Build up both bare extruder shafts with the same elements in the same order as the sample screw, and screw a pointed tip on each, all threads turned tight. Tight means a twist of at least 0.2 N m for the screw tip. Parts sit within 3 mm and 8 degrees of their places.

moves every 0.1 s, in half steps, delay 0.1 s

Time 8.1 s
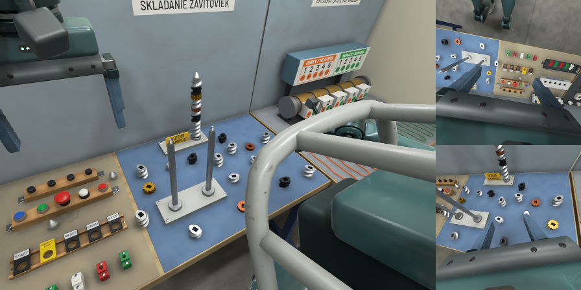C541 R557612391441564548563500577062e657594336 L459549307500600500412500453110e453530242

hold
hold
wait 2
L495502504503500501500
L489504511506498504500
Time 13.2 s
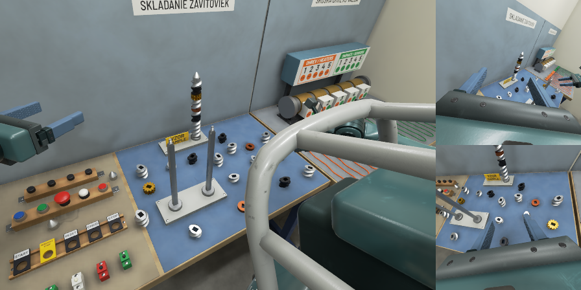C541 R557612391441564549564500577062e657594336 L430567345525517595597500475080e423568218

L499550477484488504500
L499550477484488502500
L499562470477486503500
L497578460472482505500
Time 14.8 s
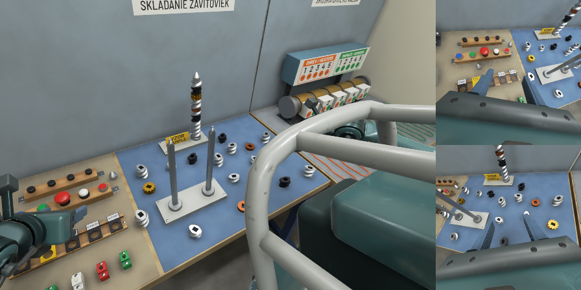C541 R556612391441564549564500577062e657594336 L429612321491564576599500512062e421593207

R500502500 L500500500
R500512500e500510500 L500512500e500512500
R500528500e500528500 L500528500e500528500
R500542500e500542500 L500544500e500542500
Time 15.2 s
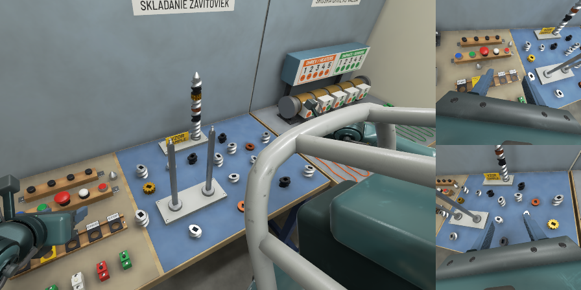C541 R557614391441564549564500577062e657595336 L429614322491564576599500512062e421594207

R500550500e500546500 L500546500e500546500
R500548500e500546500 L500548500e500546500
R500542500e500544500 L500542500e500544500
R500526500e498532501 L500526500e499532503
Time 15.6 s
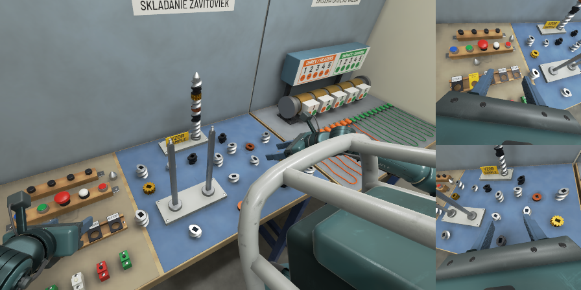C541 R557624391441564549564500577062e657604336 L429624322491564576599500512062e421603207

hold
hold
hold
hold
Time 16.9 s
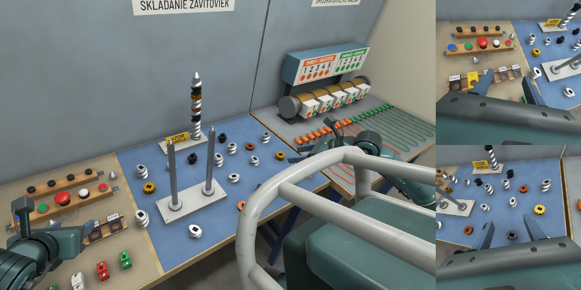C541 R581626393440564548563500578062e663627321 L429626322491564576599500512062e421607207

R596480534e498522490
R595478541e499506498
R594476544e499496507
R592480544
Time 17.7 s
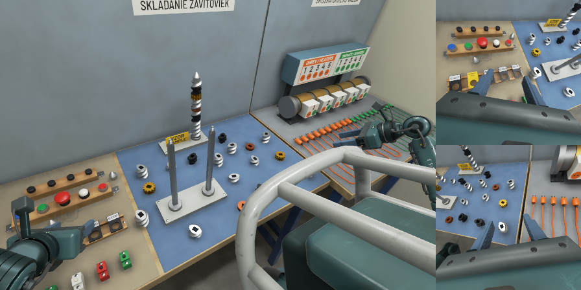C541 R619621406440564548562500578062e663631318 L429626322491564576599500512062e421607207

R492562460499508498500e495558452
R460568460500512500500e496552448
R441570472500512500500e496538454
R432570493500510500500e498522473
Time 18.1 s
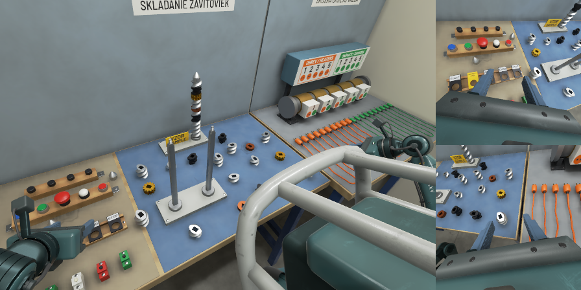C541 R615634398444564552567500574062e663642308 L429626322491564576599500512062e421608207

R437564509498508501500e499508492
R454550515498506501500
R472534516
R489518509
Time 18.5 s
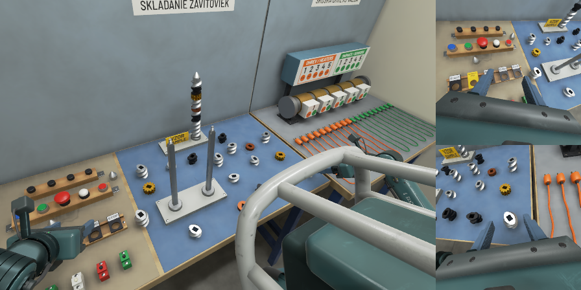C541 R604645400446565554571500570062e662642308 L429626322491564576599500512062e421607207

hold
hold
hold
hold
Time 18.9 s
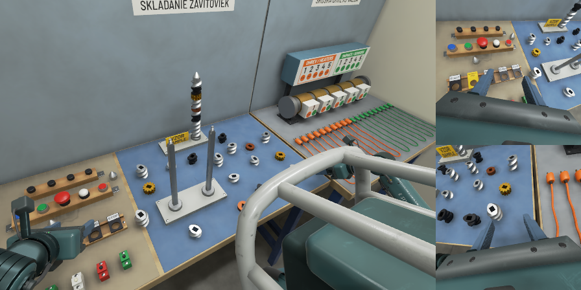C541 R603648401447565554571500570062e662642308 L429626322491564576599500512062e421607207

R485496500500498500500
R470494500500494500500
R454498499500490500500e499486524
R445502499500488500500
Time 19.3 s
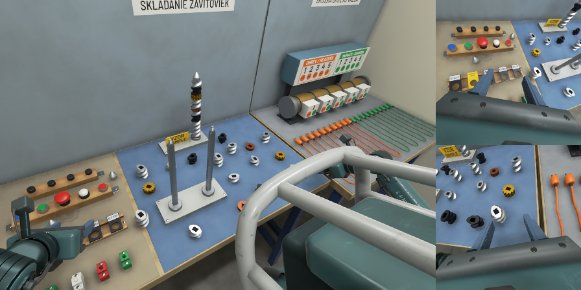C541 R599647401445565553569500572062e663640310 L429626322491564576599500512062e421607207

R450502499500490500500
R465504499500492500500e507468517
R482502499e507476506
R494500500
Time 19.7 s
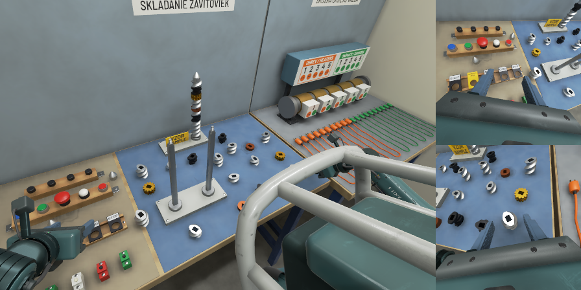C541 R589648401442565549564500577062e663635315 L429626322491564576599500512062e421607207

hold
hold
R494512507e505484502
R488526513e506474508
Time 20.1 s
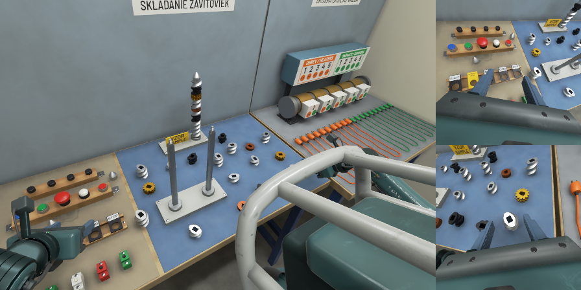C541 R589648401441564549564500577062e664634315 L429626322491564576599500512062e421607207

R486538514e503468514
R487540512e506470508
R492536508e504478505
R499526503e503486501
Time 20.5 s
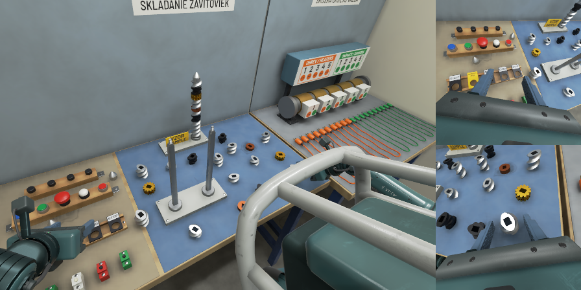C541 R586655404441564549564500577062e665628317 L429626322491564576599500512062e421608207

R500514500
hold
hold
R500500500500500500460
R500500500500500500460
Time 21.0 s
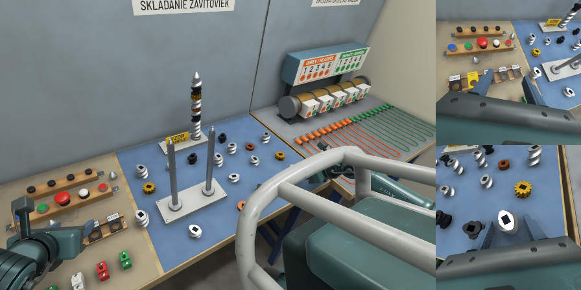C541 R586658404441564549564500577062e665626318 L429626322491564576599500512062e421607207

R500500500500500500460
R502500499500500500460
R500500500500500500460
R500500500500500500490
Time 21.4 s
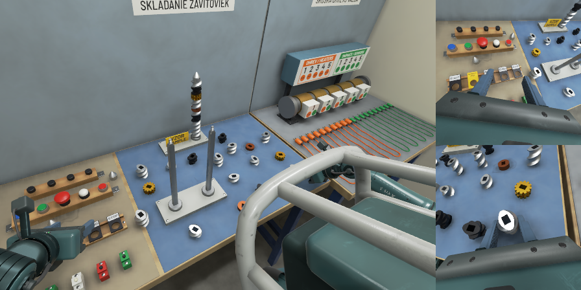C541 R586658404441564549564500577039e665626318 L429626322491564576599500512062e421607207

R500500500500500500490
R500500500500500500490
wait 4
R496478502
R492450506500496500500e498480516
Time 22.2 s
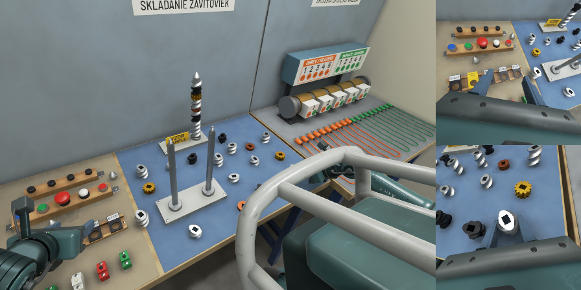C541 R586658404442565549564500577039e665626318 L429626322491564576599500512062e421607207

R479420511500490500500
R467406514500486500500
R456398518501484502500
R451400522501482502500
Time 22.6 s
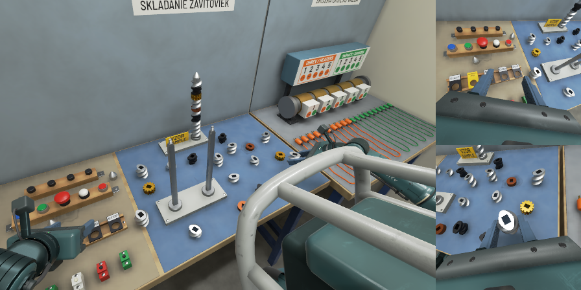C541 R581641406438565544558500581039e663620324 L429626322491564576599500512062e421608207

R447404524500480500500
R445406523502478499500
R443408524502480499500
R441410524500480500500e449432555
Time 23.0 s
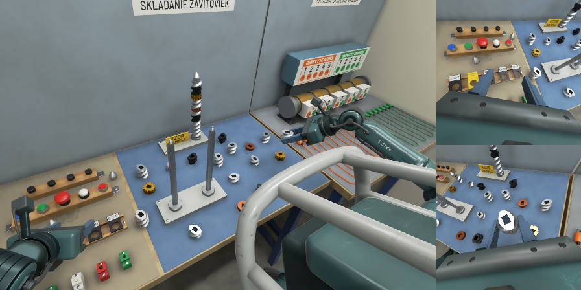C541 R569620411432565534545500589039e657608337 L429626322491564576599500512062e421608207

R439410525500480500500e441426552
R436410524501482502500
R430414520501486502500
R426422515500488500500
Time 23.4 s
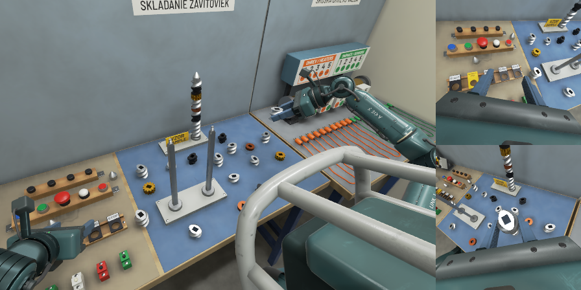C541 R555601416427564524532500595039e644594349 L429626322491564576599500512062e421607207

R423436497502486499500
R421450476503484501500
R425472444501478502500
R431490420498472501500e482486503
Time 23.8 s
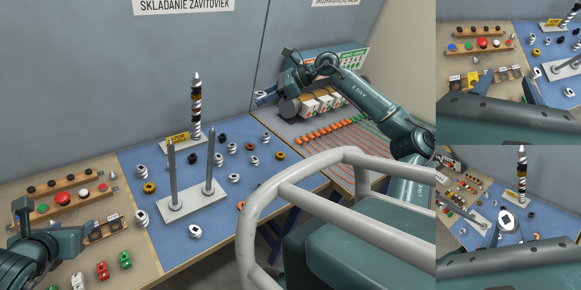C541 R538589413425564516521500598039e630584355 L429626322491564576599500512062e421607207

R437504405500466500500e490492502
R443512398500464500500e493498503
R447516397500464500500
R452516403498466501500
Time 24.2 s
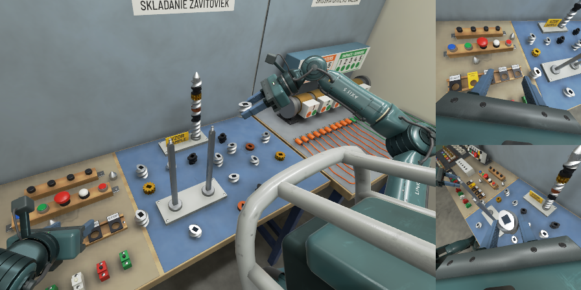C541 R524591390424565495493500600039e626582357 L429626322491564576599500512062e421607207

R461512421499472503500
R471508445500480500500
R484502472500490500500
R494502490
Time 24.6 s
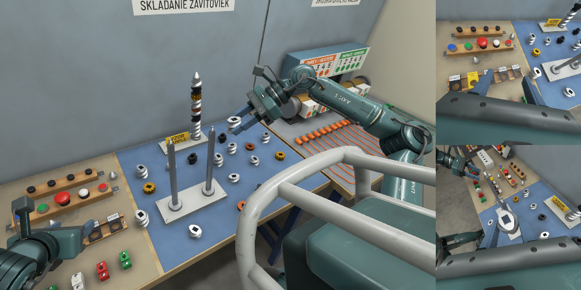C541 R517593377426565483478500597039e624582358 L429626322491564576599500512062e421607207

hold
hold
R488478498
R474458495
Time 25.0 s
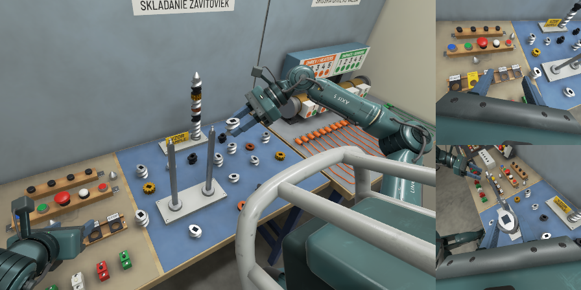C541 R517593377426565483478500597039e624583358 L429626322491564576599500512062e421607207

R459450489e457464500
R452460487500498500500e454466499
R452478487
R459500489
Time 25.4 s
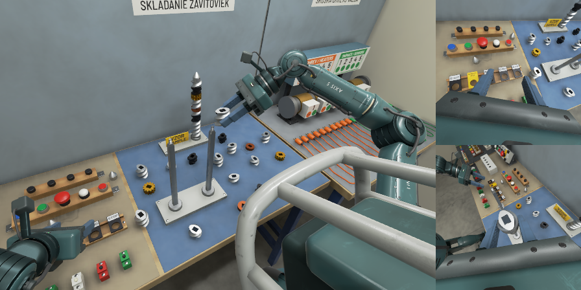C541 R508584375426565482477500597039e616576359 L429626322491564576599500512062e421608207

R476516495
R492524497
R500526500
R500526500
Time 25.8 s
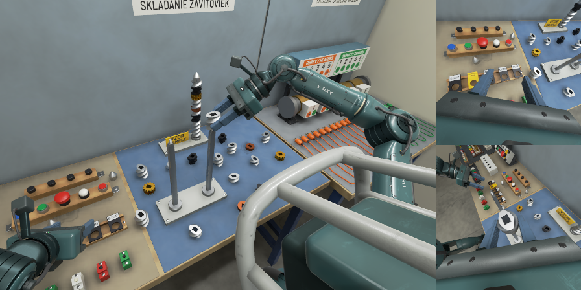C541 R503588373426564482477500597039e612577360 L429626322491564576599500512062e421608207

R500530500
R502536499
R502556499
R500578500
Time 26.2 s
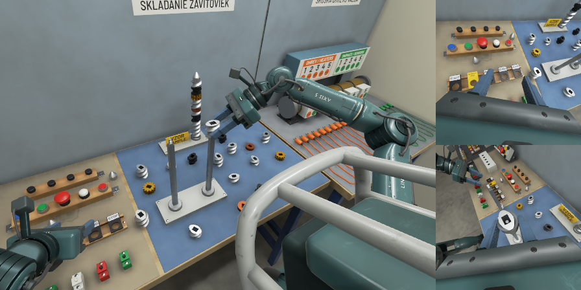C541 R503595373426564482477500597039e613579361 L429626322491564576599500512062e421608207

R500598500e516532508
R502608499e515534509
R502612499e511538511
R502612499e509542511
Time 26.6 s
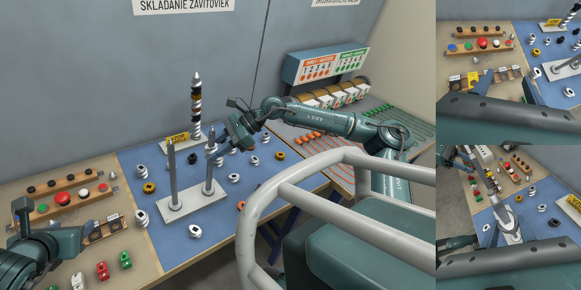C541 R503616373426564482477500597039e617586363 L429626322491564576599500512062e421608207

R501610497e505542511
R501608497e500540511
R502604499
R501590497
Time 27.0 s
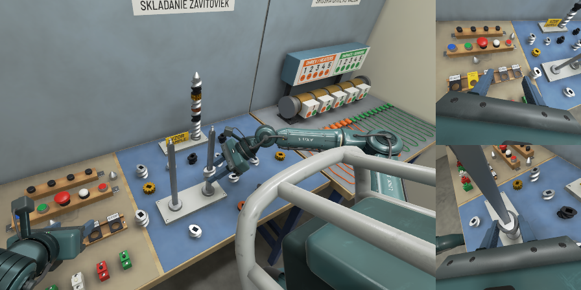C541 R503642374425564483477500597039e617597366 L429626322491564576599500512062e421607207

R501564497
R501542497
R503520497
hold
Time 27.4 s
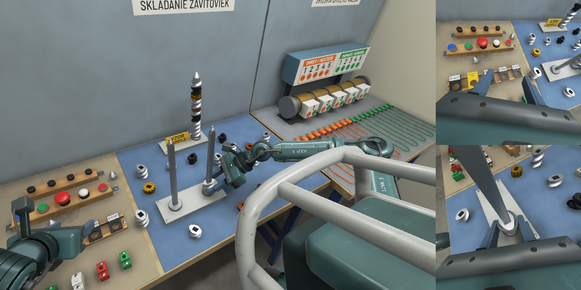C541 R503652374425564483477499597039e616601367 L429626322491564576599500512062e421607207

hold
R503508497499500498523
hold
hold
hold
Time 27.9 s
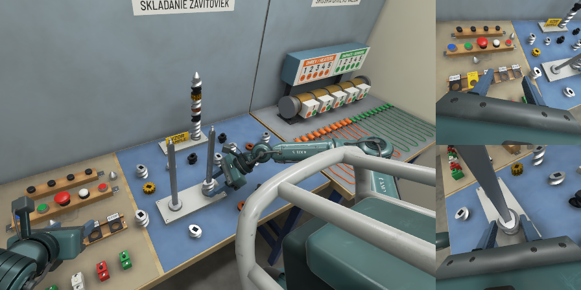C541 R504653373426564482477500597053e617601367 L429626322491564576599500512062e421608207

hold
hold
R520490507
R542480517500502500500
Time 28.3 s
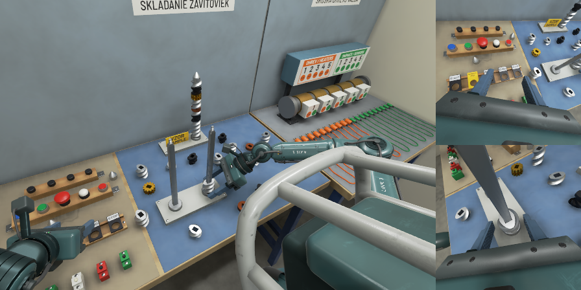C541 R504653373426564482477500597062e617601367 L429626322491564576599500512062e421607207

R556464535500510500500
R559450554500516500500
R554448573500524500500e542482476
R550454590500530500500e529484482
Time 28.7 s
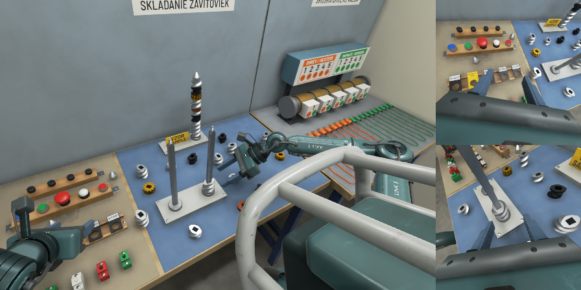C541 R516644382424564489486500599062e626601363 L429626322491564576599500512062e421607207

R553474593500530500500e527490482
R563492591500528500500e528506484
R571502588500526500500e528510484
R574508586500524500500
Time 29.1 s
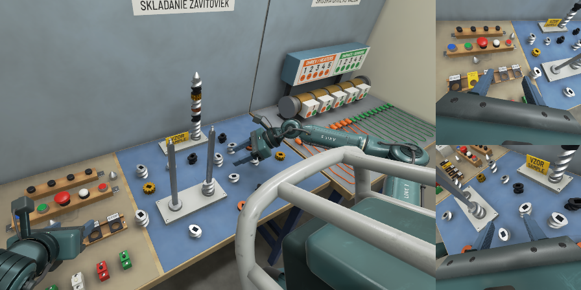C541 R528639402423564505507500600062e633599359 L429626322491564576599500512062e421608207

R574510584502524499500
R575514582501524497500
R575510584500524500500
R574508586500524500500
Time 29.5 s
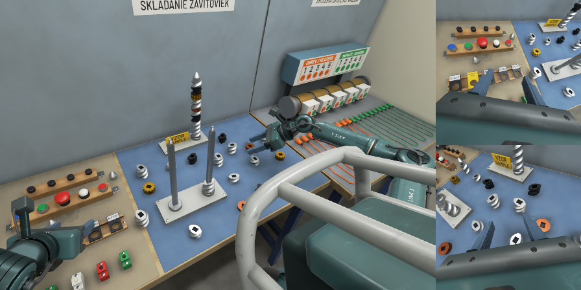C541 R544641420426564519525500597062e638602356 L429626322491564576599500512062e421608207

R573508587500524500500
R568508587500526500500e492500506
R569514588502528499500e487498510
R565518584502528499500
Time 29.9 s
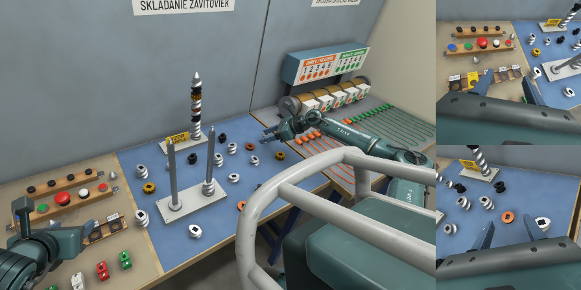C541 R561643441431564534544500590062e637603357 L429626322491564576599500512062e421607207

R551524566499522498500
R534522546500516500500
R516514524502508499500
R506504508
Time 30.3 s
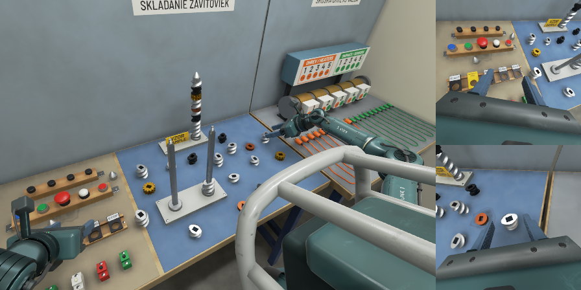C541 R569648451436564542555500584062e634605359 L429626322491564576599500512062e421607207

hold
hold
R490512502
R481524506
R477534507
